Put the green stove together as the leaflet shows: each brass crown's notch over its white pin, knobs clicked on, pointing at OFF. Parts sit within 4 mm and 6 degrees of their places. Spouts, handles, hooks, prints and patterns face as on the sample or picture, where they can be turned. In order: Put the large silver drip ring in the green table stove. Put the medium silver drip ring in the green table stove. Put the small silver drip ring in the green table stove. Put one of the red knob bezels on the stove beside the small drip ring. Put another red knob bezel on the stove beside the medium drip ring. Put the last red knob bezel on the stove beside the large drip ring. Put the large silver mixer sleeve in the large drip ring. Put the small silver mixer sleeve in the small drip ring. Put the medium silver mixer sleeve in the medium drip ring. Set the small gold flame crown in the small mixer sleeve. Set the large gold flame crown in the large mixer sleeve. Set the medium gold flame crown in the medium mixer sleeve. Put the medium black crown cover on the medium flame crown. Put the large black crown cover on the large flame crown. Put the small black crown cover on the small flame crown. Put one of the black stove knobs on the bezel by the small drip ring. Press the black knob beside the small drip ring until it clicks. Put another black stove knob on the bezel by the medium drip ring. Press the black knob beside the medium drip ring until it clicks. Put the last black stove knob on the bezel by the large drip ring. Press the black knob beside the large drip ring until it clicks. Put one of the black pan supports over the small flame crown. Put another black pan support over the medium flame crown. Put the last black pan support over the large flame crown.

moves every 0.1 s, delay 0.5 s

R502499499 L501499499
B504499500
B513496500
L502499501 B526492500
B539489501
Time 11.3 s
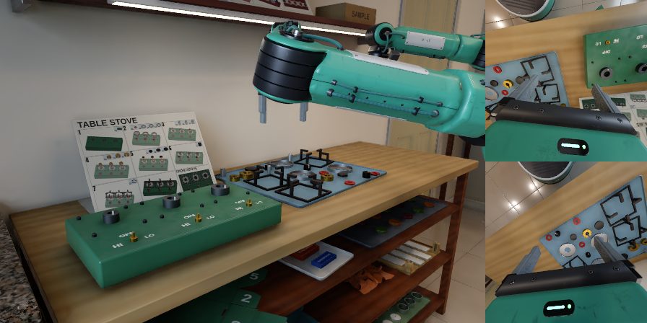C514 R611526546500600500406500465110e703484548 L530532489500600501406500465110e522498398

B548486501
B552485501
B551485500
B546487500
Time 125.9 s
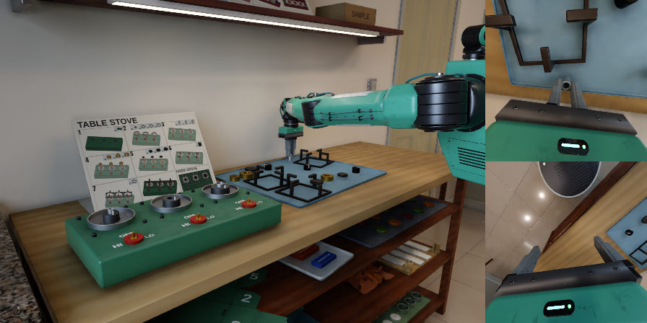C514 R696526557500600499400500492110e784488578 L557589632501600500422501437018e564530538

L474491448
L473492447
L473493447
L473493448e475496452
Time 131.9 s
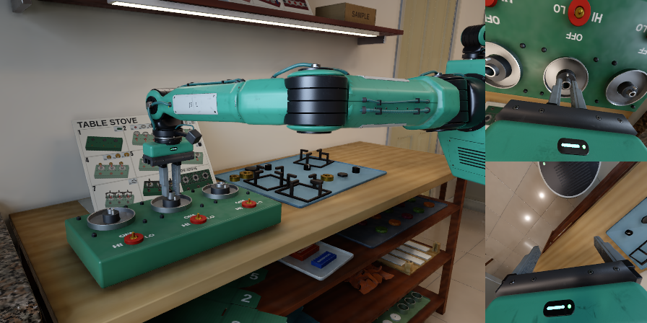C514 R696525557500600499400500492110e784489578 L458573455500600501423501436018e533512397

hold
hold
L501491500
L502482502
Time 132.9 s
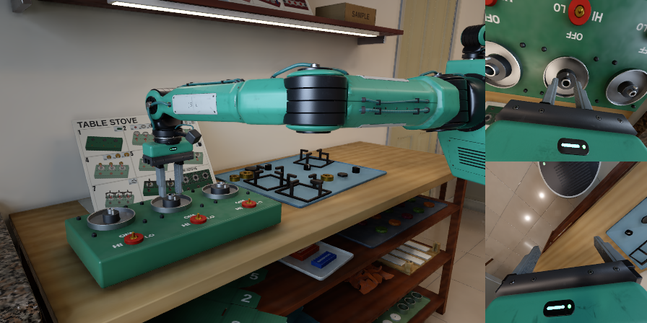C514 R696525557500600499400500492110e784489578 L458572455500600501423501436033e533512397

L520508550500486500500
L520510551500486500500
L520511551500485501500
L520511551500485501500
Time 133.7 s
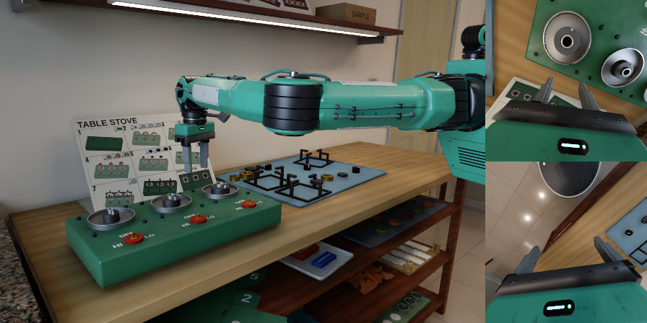C514 R696525557500600499400500492110e784488578 L471567490500600500443500418052e524515412

L520512551500486500500
L520512550500486501500
L519513550500486501500e496506545
L519513549501486501500e498507546
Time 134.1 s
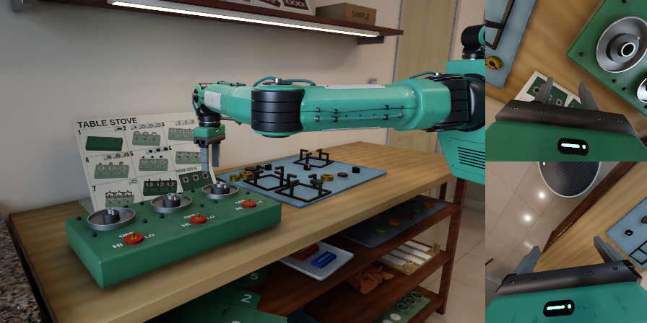C514 R696525557500600499400500492110e784488578 L479572511500600500461500408052e519518426

L518514546501489501500e501510542
L517517542501492500500e502511542
L512517530500496500500
L507513517
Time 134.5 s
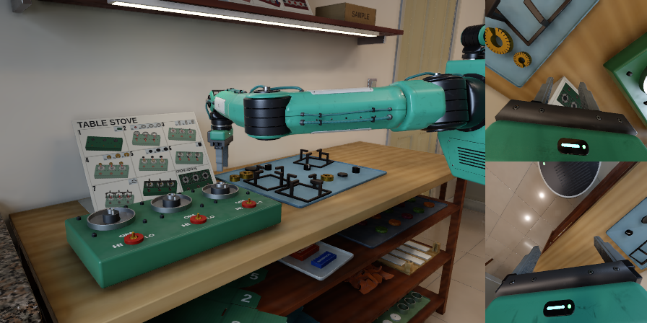C514 R696525557500600499400500492110e784488578 L487578532500600500481500402052e516523443

L503506506
L502501501501500500500
L501498499
hold
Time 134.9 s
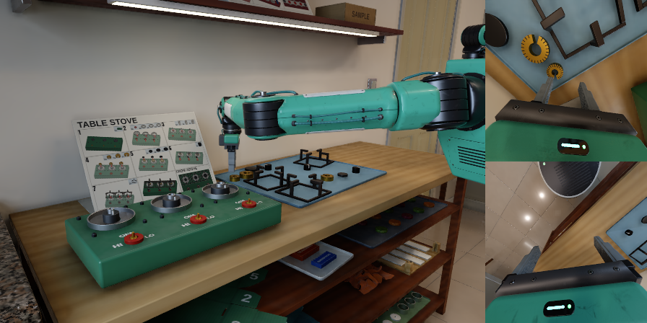C514 R696525557500600499400500492110e784488578 L494585552500600500497500400052e516526461

L501499499
L500502499
L500506499501499500500
L500509500
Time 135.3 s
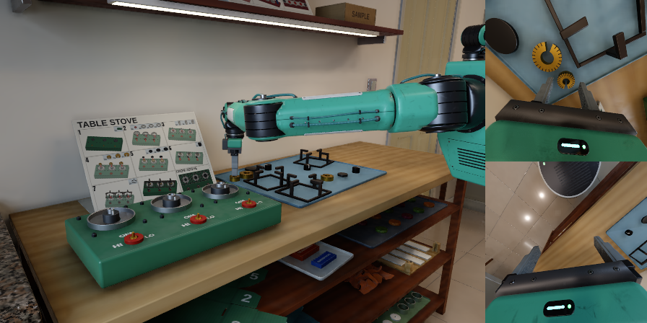C514 R696525557500600499400500492110e784489578 L496588557500600500499500400052e517528465

L501510500
L501509499
L501505499
hold
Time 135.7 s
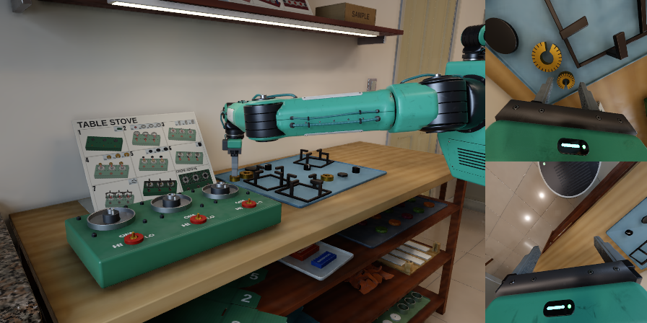C514 R696525557500600499400500492110e784489578 L496589557500600500499500400052e517528465

L501499499
L501499499500500500460
L501499499500500500460
L501499500500500500460
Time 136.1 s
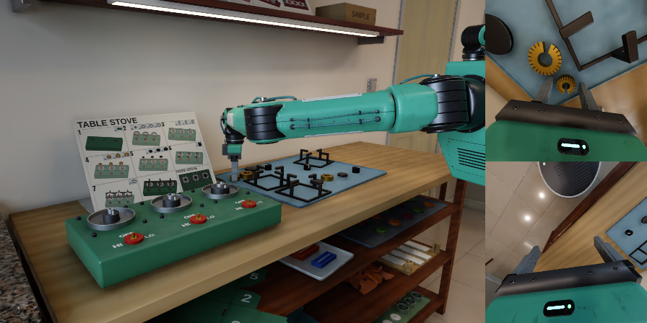C514 R696525557500600499400500492110e784489578 L496594557500600501500501400052e517530465

L501499500500500500490
L501499500500500500490
L501499499500500500490
hold
hold
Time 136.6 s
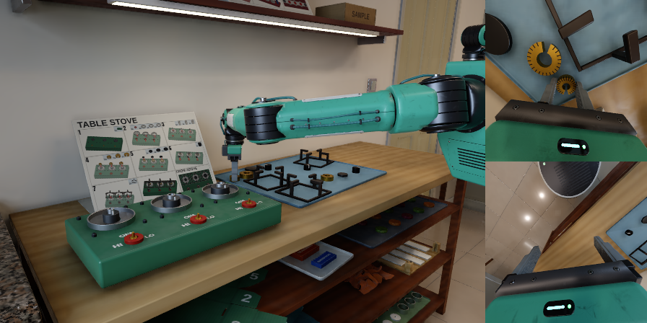C514 R696525557500600499400500492110e784489578 L496594556500600501500501400037e517530465

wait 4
L500499499
hold
hold
hold
L501492499
L501482499
L499468496
L496459489500499500500
L489460476500496500500
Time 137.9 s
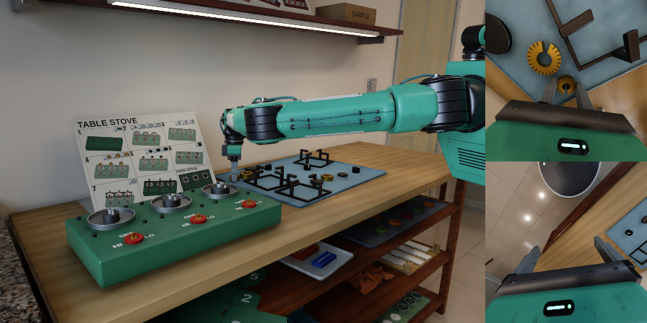C514 R696525557500600499400500492110e784489578 L496594556500600501500501400037e517530465

L483467463500491500500
L479476455500484500500e499489464
L477483452500478500500e500489464
L476488451500475500500
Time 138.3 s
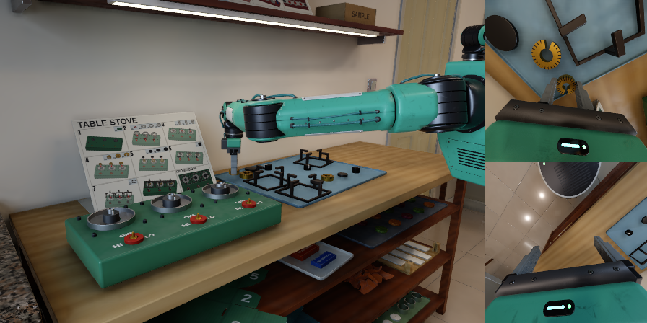C514 R696525557500600499400500492110e784489578 L495586555500600501500501400037e517528464

L476492450500474500500
L475493450500473500500
L475494450499473500500
L475494449499473500500
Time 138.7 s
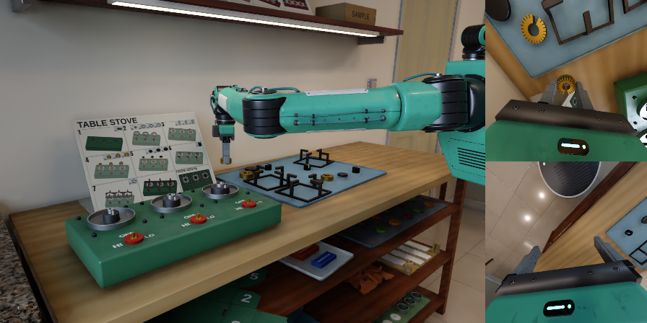C514 R696525557500600499400500492110e784489578 L487573540500600501517501401037e516523452

L476494450500473501500
L476494450500473501500
L476494450500473500500
L476494450500473500500
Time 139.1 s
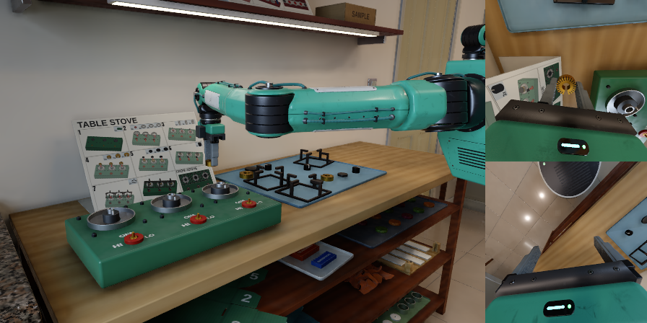C514 R696525557500600499400500492110e784488578 L476571520500600501552501415037e517520436

L476494450500473501500
L475493449500473501500
L476493450500473501500
L476494450499473500500
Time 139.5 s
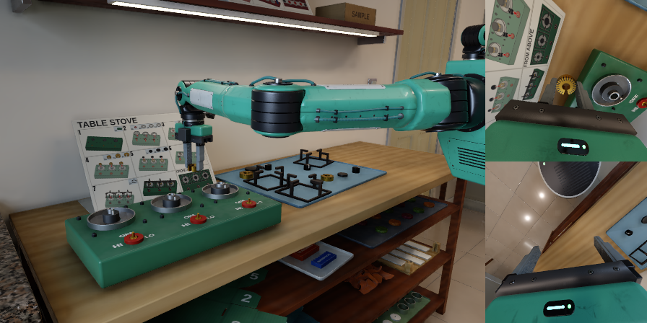C514 R696525557500600499400500492110e784489578 L465569499499600500581501441037e520518424

L476495450499473500500
L475495450500473501500
L476494450500473501500e501502496
L476495450500474501500e498504502
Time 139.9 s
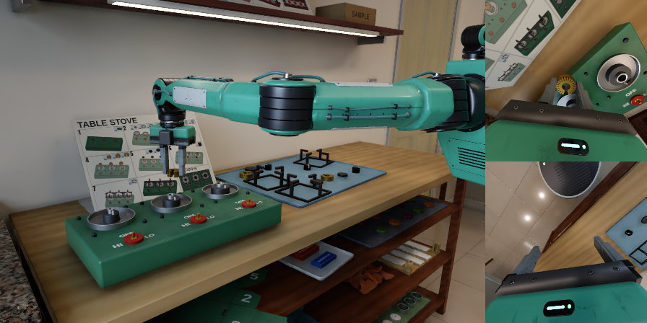C514 R696525557500600499400500492110e784489578 L454567478499600501597501476037e523516415

L476498450499475501500
L477502452499480500500
L480505458499487500500
L486508470499493501500
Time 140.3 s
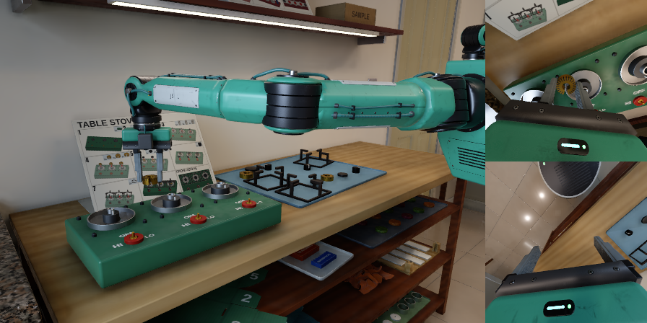C514 R696525557500600499400500492110e784489578 L444566458499600500599501516037e525514411

L492509482
L497505492
hold
hold
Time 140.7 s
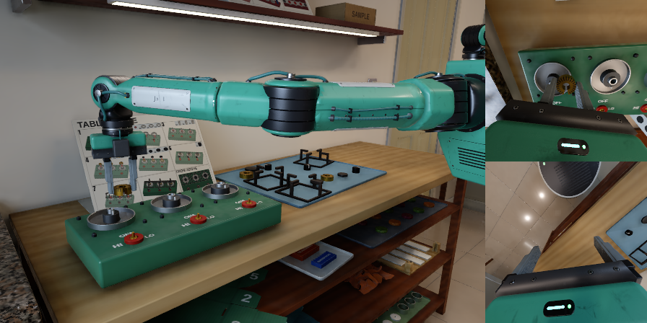C514 R696525557500600499400500492110e784489578 L433566437500600500588500547037e524515413

hold
hold
hold
L502498500501500500500
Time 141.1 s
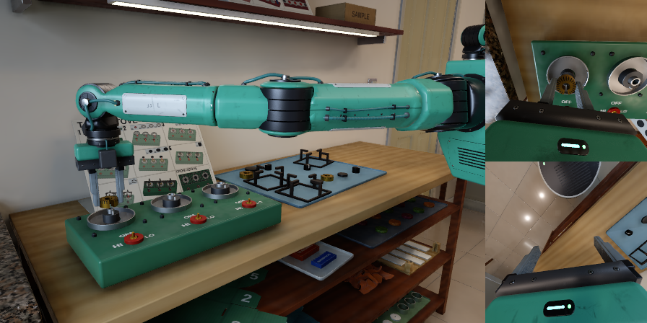C514 R696525557500600499400500492110e784489578 L429570431499600499587501550037e522516416

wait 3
L503501500
L503503500501500500500
L503503500
L502501500501500500500
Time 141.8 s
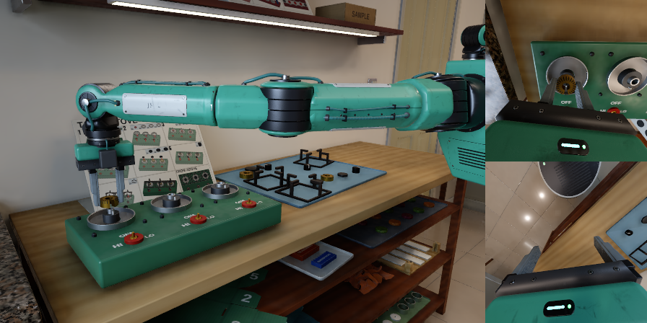C514 R696525557500600499400500492110e784489578 L430570431499600500587501550037e522516416

L502502500
L501502499
L501501499
hold
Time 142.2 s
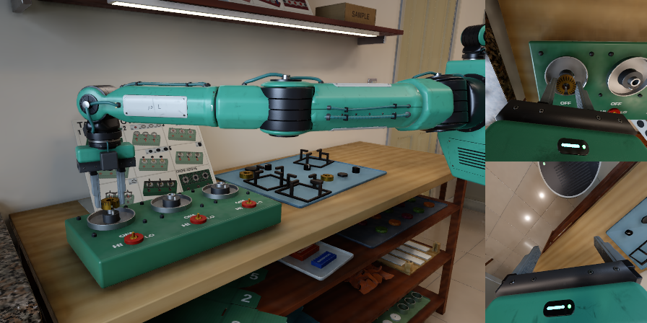C514 R696525557500600499400500492110e784489578 L430571431499600500587500550037e523516416

hold
L502498500
hold
hold
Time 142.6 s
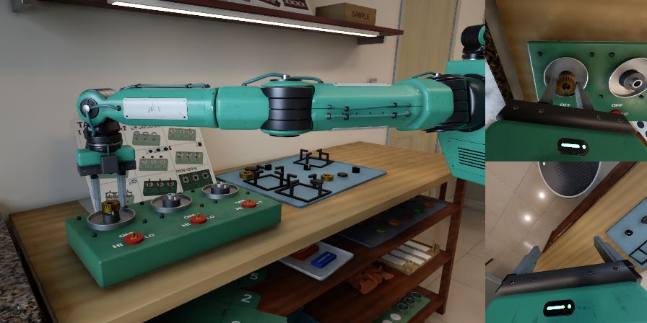C514 R696525557500600499400500492110e784489578 L430573431499600501587500550037e523516415

L501499499
L501500499
L501502499
L502503500500500500515
L502501500
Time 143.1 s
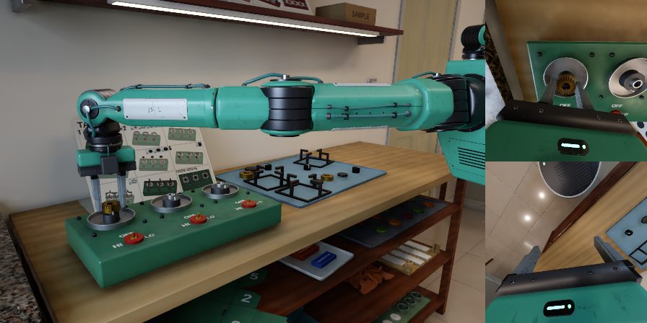C514 R696525557500600499400500492110e784489578 L430573431499600501587500550037e523516415

hold
hold
hold
hold
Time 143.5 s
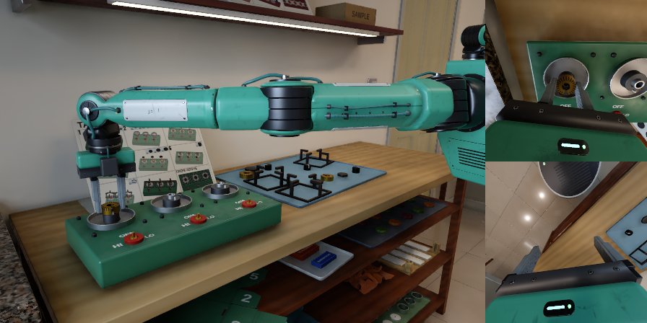C514 R696525557500600499400500492110e784489578 L430574431500600501587500550039e523516416

L501490500
L502481502
L507472510500501500500
L513469520500503500500
L521474533500508500500
L526483543500515500500
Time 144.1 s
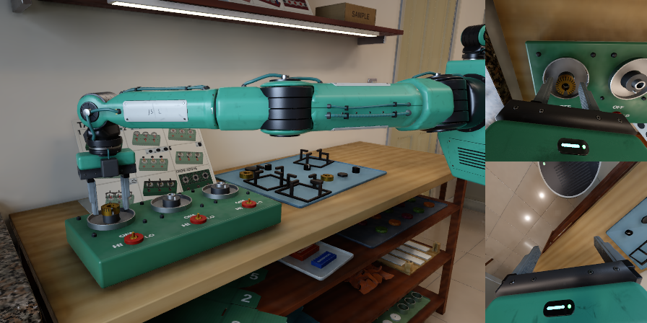C514 R696525557500600499400500492110e784489578 L430574431500600501587500550052e523516416

L528493549500522500500
L529499550500526499500
L529503550501528499500
L529505550501528499516
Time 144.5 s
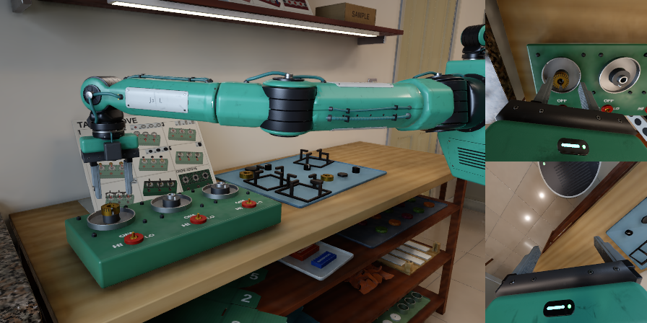C514 R696525557500600499400500492110e784489578 L432565436500600501588500548052e524515414

L529505549501528500500
L530506550500529499500
L529505550500529499500
L529506550501528499500
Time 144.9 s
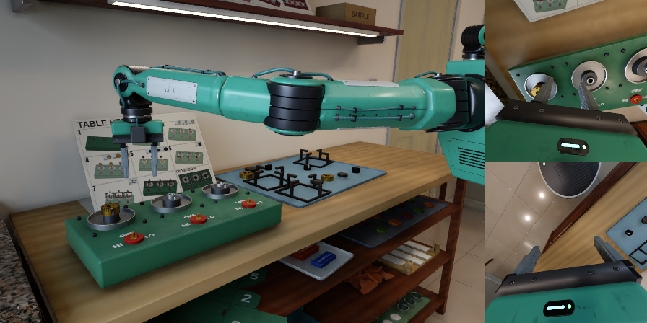C514 R696525557500600499400500492110e784489578 L443561454499600500598500522052e525514410

L528506549501527500500
L528505548500528500500
L528505549500528500500
L529505549501528499500
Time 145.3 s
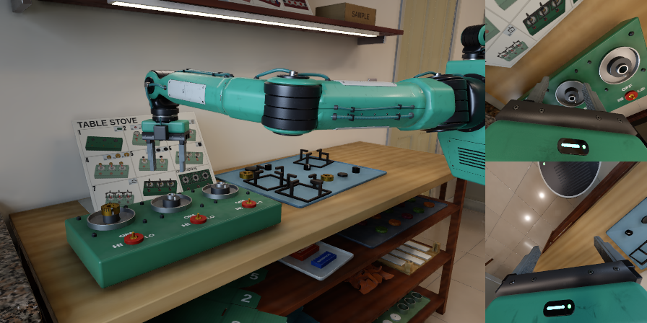C514 R696525557500600499400500492110e784489578 L455563475500600501598500481068e524515412

L529505550501528499500
L529505549500528500500e491505533
L528505549500528500500e492504535
L528504548500527500500
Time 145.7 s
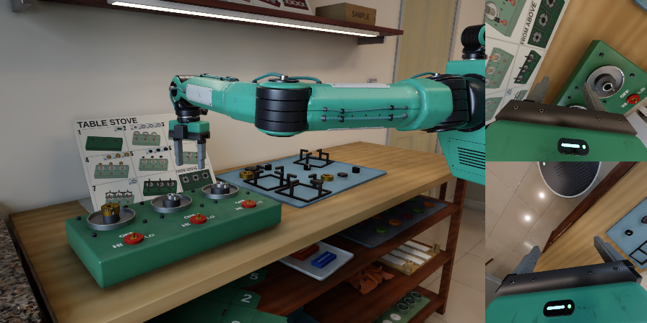C514 R696525557500600499400500492110e784489578 L467566496501600500583500444068e521517420

L529505549500528500500
L529506549500528500500
L528507548500528500500
L528508548500527499500
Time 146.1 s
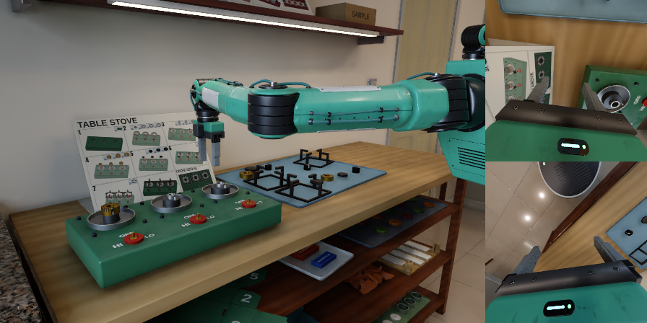C514 R696525557500600499400500492110e784488578 L478569517501600500553499415068e518520432

L528511548501524499500e502506544
L527515546501521500500e504506543
L524521541500514501500e506509540
L520526534500508500500e507512534
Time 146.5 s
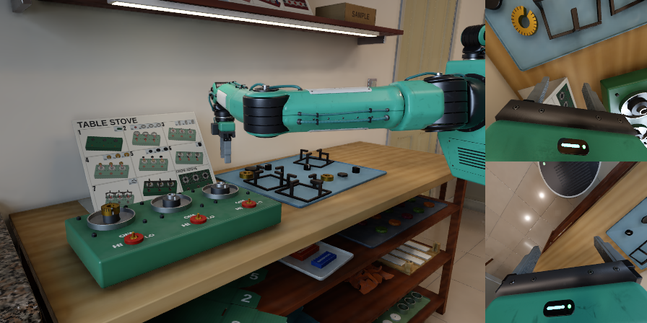C514 R696525557500600499400500492110e784488578 L490571537501600500516499401068e516522448

L512525520e505510522
L506520508501501500500
L502510501
hold
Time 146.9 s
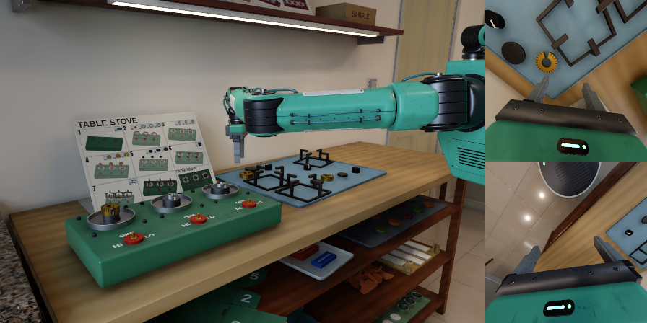C514 R696525557500600499400500492110e784488578 L501577557502600499480500402068e517525465

hold
hold
L500504499501500501500
L500508499
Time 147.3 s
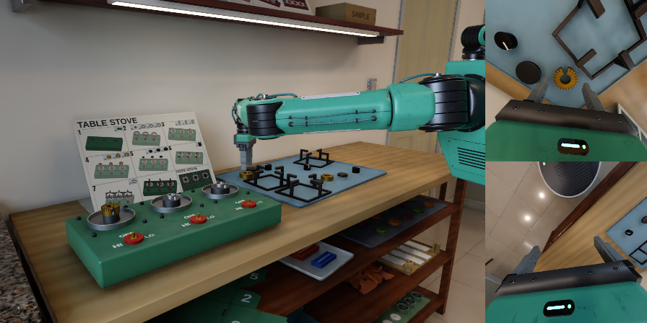C514 R696526557500600499400500492110e784489578 L507587567502600499473499404068e518529474

L500511499501499501500
L500510500
L501509500
L501505500
L501501499
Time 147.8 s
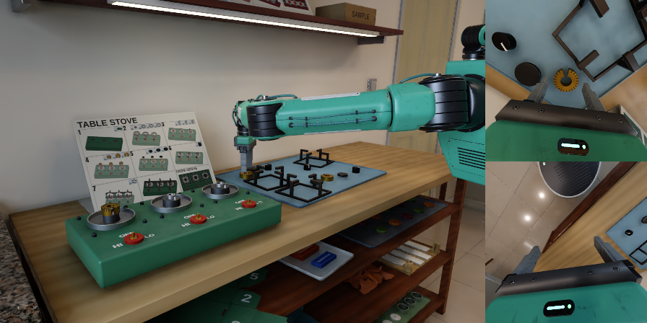C514 R696525557500600499400500492110e784489578 L507588567501600500473500404068e518529474

hold
L501499499500500500460
L501499499500500500460
L501499500500500500460
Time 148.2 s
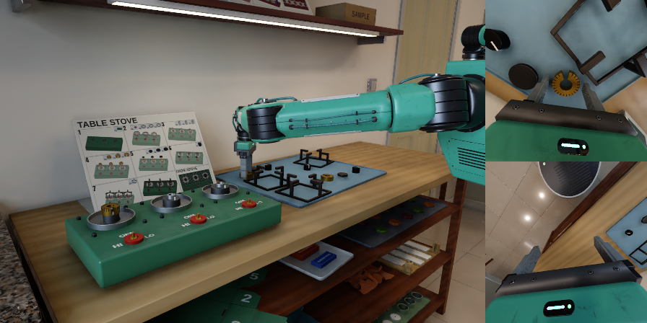C514 R696525557500600499400500492110e784489578 L507593567500600501474501403068e519531474

L501499499500500500490
L501499499500500500490
L501499499500500500490
hold
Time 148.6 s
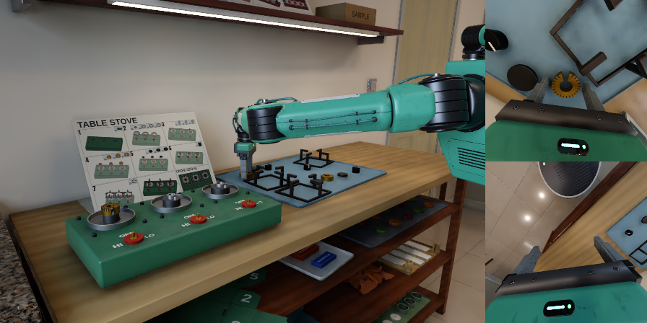C514 R696525557500600499400500492110e784489578 L507594567500600501474501403058e519531474

hold
L501490499
L501480500
L500463500
L501452498
L499449489500501501500
L497454477500503500500e495482483
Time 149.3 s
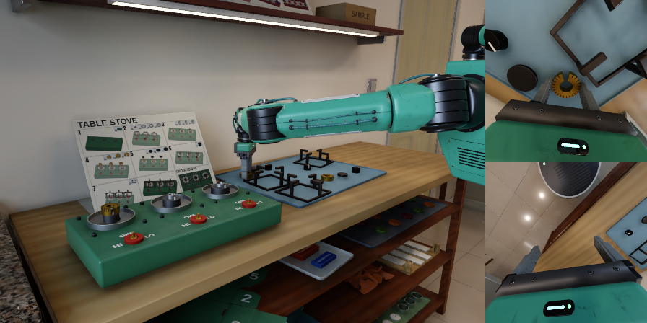C514 R696525557500600499400500492110e784489578 L507594567500600500474501403054e519531474

L493465461500507500500
L490475450500512500500
L489485445500515500500
L489491444500516499500
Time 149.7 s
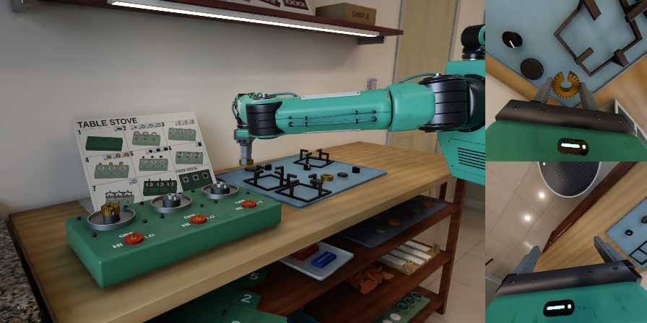C514 R696525557500600499400500492110e784489578 L507579567500600501474501404054e518528473

L489496443499517499500
L489497442499517500500
L490498443500517500500e508491450
L490498443500517500500
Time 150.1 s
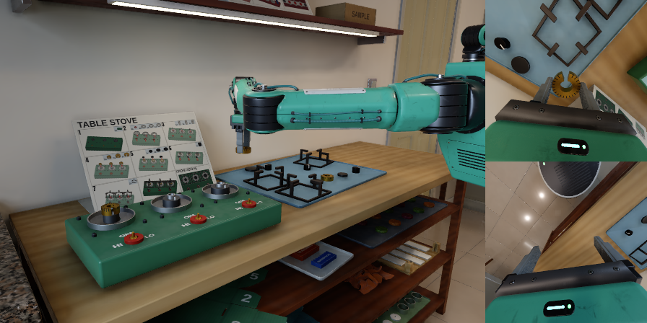C514 R696525557500600499400500492110e784489578 L503566550500600501462501408054e516522460

L490498442500517500500
L490499443500517499500
L489499444500517499500
L489501444499516500500
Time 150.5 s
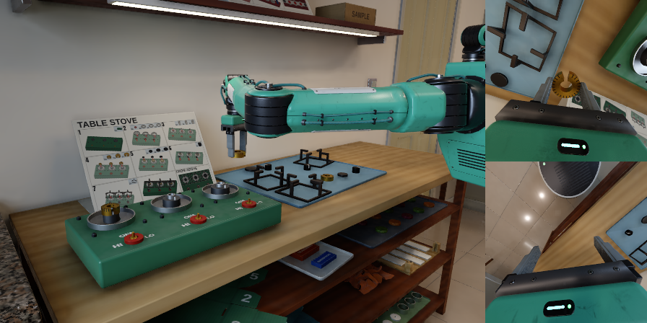C514 R696525557500600499400500492110e784489578 L498565527500600501441500420054e517520438

L490503446499514500500
L491505450500512500500e519495467
L494507464500507500500
L497508478500503500500
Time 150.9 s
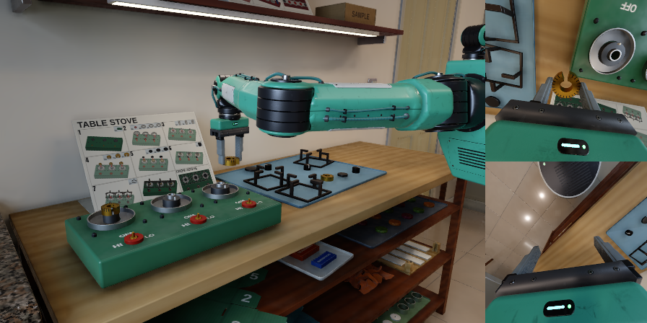C514 R696525557500600499400500492110e784489578 L493565503501600501422501437054e522516416

L499505490
hold
L501498500500500501500
L502498500
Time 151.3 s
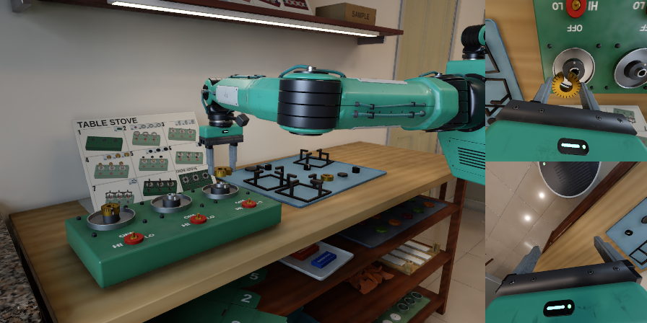C514 R696525556500600499400500492110e784489578 L488568482501600501412501453054e531513400

hold
hold
L501499500
L502501500
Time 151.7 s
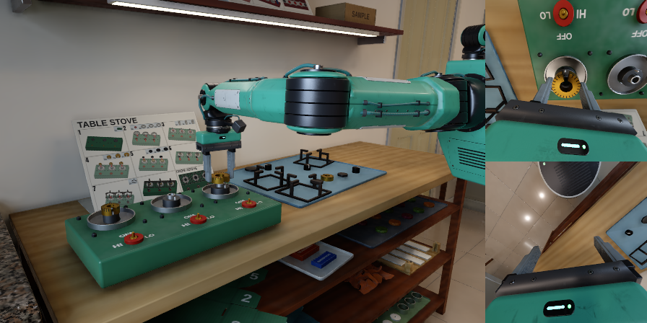C514 R696525557500600499400500492110e784489578 L487570478501600500411501454054e533512396

L502501500500500501500
L502501499
L501501499
L501502499
L501501500
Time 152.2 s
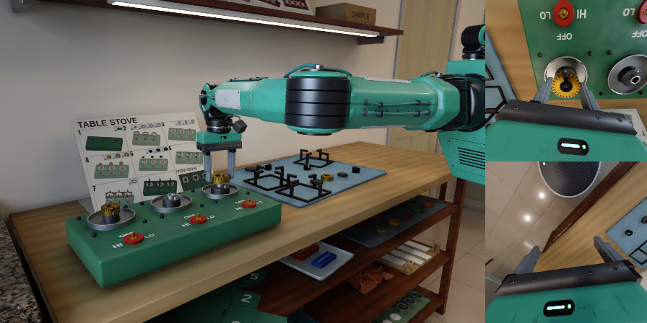C514 R696525557500600499400500492110e784489578 L487570478500600500411501454054e533512396

hold
hold
hold
L502499499
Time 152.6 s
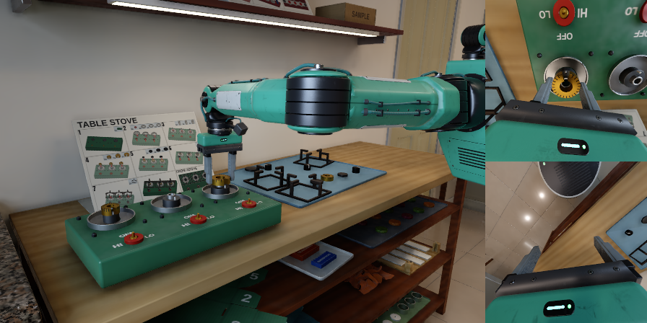C514 R696525557500600499400500492110e784489578 L487572478500600500411500454054e533512396

L501500500
L501502500
L501503500500500500514
hold
hold
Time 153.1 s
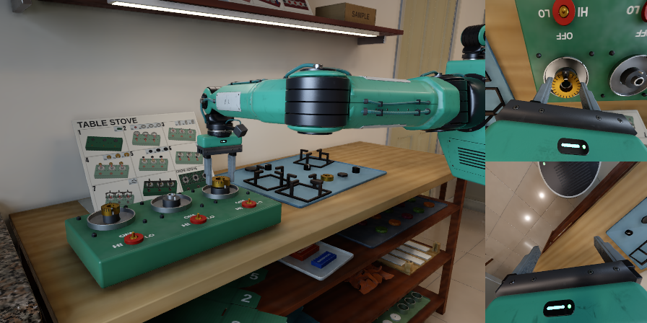C514 R696525557500600499400500492110e784489578 L487573478500600500411500454054e533512396

hold
hold
hold
L502491499
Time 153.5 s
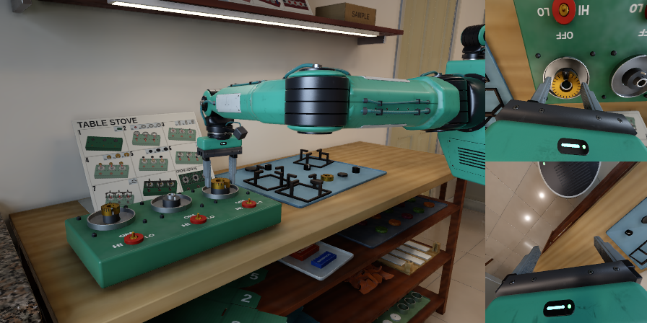C514 R696525557500600499400500492110e784489578 L487574478500600500411500454068e533512396

L503482501
L510473507500501500500
L519470515
L530477526500503500500
L539488533500506500500
L543498537500508500500e487507520
